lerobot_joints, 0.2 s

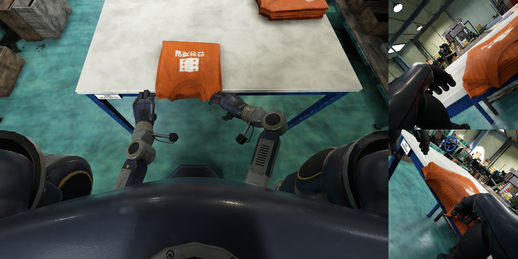R joints 47 -18 -28 117 49 -75 -69, 392 -99 803, 30 30 -90, 64 64 43, 68, tips 14 5 124, 21 89 125, 4 88 125, -13 88 122, -28 91 109. L joints -5 -35 -9 119 -70 -20 65, 407 173 814, 63 9 -77, -77 -5 -63, 69, tips 15 -5 124, 21 -88 125, 4 -89 125, -13 -89 122, -27 -90 109. Torso joints 528. Base. Head 0 69. Camera 87 0 1363, 36 0 -93, 0 -100 0
{"right_j1.pos": 46.8, "right_j2.pos": -18.1, "right_j3.pos": -28.1, "right_j4.pos": 116.6, "right_j5.pos": 48.8, "right_j6.pos": -75.0, "right_j7.pos": -69.4, "right_grip.pos": 71, "right_thumb_x.pos": 14.5, "right_thumb_y.pos": 5.1, "right_thumb_z.pos": 124.3, "right_index_x.pos": 21.2, "right_index_y.pos": 88.6, "right_index_z.pos": 124.8, "right_middle_x.pos": 3.9, "right_middle_y.pos": 87.9, "right_middle_z.pos": 124.8, "right_ring_x.pos": -12.8, "right_ring_y.pos": 88.5, "right_ring_z.pos": 121.7, "right_little_x.pos": -27.7, "right_little_y.pos": 91.2, "right_little_z.pos": 108.5, "left_j1.pos": -4.7, "left_j2.pos": -34.6, "left_j3.pos": -9.1, "left_j4.pos": 118.7, "left_j5.pos": -69.7, "left_j6.pos": -20.0, "left_j7.pos": 65.4, "left_grip.pos": 71, "left_thumb_x.pos": 15.2, "left_thumb_y.pos": -5.0, "left_thumb_z.pos": 124.1, "left_index_x.pos": 21.5, "left_index_y.pos": -88.5, "left_index_z.pos": 125.1, "left_middle_x.pos": 3.6, "left_middle_y.pos": -88.7, "left_middle_z.pos": 125.2, "left_ring_x.pos": -12.8, "left_ring_y.pos": -89.0, "left_ring_z.pos": 121.8, "left_little_x.pos": -27.3, "left_little_y.pos": -89.5, "left_little_z.pos": 109.1, "t1.pos": 527.7, "forward.pos": 0.0, "left.pos": 0.0, "turn_left.pos": 0.0, "pan.pos": 0.0, "tilt.pos": 68.7}

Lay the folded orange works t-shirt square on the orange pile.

{"right_j1.pos": 47.4, "right_j2.pos": -18.8, "right_j3.pos": -27.0, "right_j4.pos": 115.7, "right_j5.pos": 51.8, "right_j6.pos": -74.8, "right_j7.pos": -72.2, "right_grip.pos": 72, "right_thumb_x.pos": 14.6, "right_thumb_y.pos": 4.7, "right_thumb_z.pos": 124.3, "right_index_x.pos": 21.2, "right_index_y.pos": 88.8, "right_index_z.pos": 124.8, "right_middle_x.pos": 3.9, "right_middle_y.pos": 89.9, "right_middle_z.pos": 124.8, "right_ring_x.pos": -12.8, "right_ring_y.pos": 89.5, "right_ring_z.pos": 121.7, "right_little_x.pos": -27.5, "right_little_y.pos": 91.3, "right_little_z.pos": 108.9, "left_j1.pos": -10.2, "left_j2.pos": -34.0, "left_j3.pos": -7.7, "left_j4.pos": 117.3, "left_j5.pos": -78.7, "left_j6.pos": -24.5, "left_j7.pos": 76.3, "left_grip.pos": 73, "left_thumb_x.pos": 15.2, "left_thumb_y.pos": -4.0, "left_thumb_z.pos": 124.1, "left_index_x.pos": 21.4, "left_index_y.pos": -88.7, "left_index_z.pos": 125.1, "left_middle_x.pos": 3.6, "left_middle_y.pos": -88.9, "left_middle_z.pos": 125.2, "left_ring_x.pos": -12.8, "left_ring_y.pos": -89.2, "left_ring_z.pos": 121.8, "left_little_x.pos": -27.4, "left_little_y.pos": -91.2, "left_little_z.pos": 108.5, "t1.pos": 527.0, "forward.pos": 0.1, "left.pos": 0.0, "turn_left.pos": 0.0, "pan.pos": 0.0, "tilt.pos": 68.7}
